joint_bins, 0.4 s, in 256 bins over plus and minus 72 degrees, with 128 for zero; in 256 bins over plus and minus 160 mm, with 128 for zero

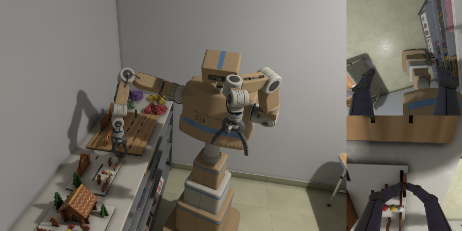R joints -48 128 15 105 -40 12 27, 363 -453 59, 8 4 -100, -29 96 2, 1, tips 0 -9 146, 0 9 146. L joints 155 -2 -145 72 -71 76 -127, 398 187 401, 0 0 -100, 0 -100 0, 126, tips 0 75 146, 0 -74 147. Torso joints 538. Base. Camera 1320 380 1094, -76 -39 -51, -47 88 3

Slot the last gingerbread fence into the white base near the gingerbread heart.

125 128 128 125 130 128 126 0 128 128 128 128 128 128 128 128 128 128 128 128 128 255 128 128 128 128 128 128 128 128 128 128
